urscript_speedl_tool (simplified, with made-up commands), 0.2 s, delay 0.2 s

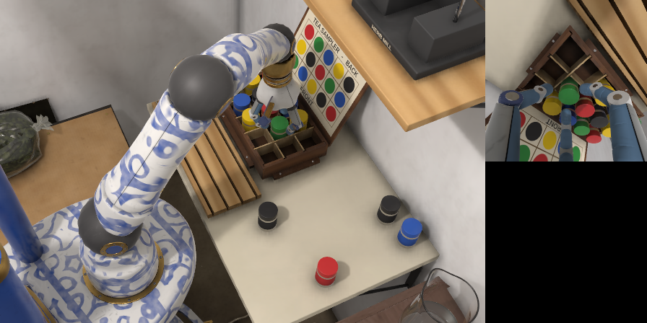R 93 1098 883, 9 99 5, -64 2 77, 49, tips 0 -32 146, 28 17 147, -28 16 147. Base. Camera 2054, 1 82 57, 100 -1 0

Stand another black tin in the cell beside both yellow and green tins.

speedl(in_tool([0.164, -0.148, -0.008, 0.03, -0.05, 0.00]), a=5)
rq_move(168)
set_thumb([0.000, 0.000, 0.000])
set_index([0.000, 0.000, 0.000])
set_middle([0.000, 0.000, 0.000])
set_base([0.000, 0.000, 0.00])
